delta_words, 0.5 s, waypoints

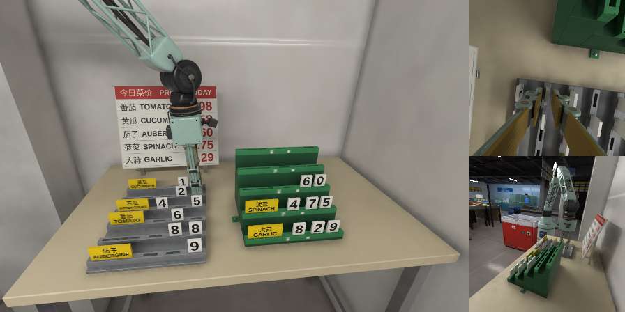R -119 401 649, 7 100 1, 12 0 -99, 22. Base. Camera 456, 1 41 91, 100 -1 0

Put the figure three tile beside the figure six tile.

R right 0 close 22 B500500500
